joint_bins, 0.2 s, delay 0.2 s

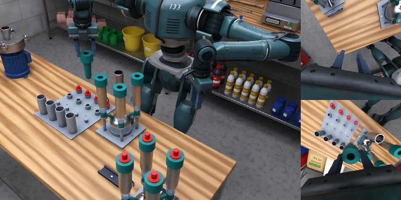R joints 108 40 -95 105 -75 93 21, 435 -152 372, 1 0 -100, -69 72 0, 50. L joints 109 77 -104 124 -84 91 -172, 357 322 306, 0 0 -100, -62 -79 0, 38. Torso joints 474. Base. Camera 1140 658 949, -65 -45 -61, -59 81 4

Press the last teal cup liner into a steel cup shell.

137 116 137 136 141 130 153 85 128 128 128 128 128 128 128 88 128 128 128 128
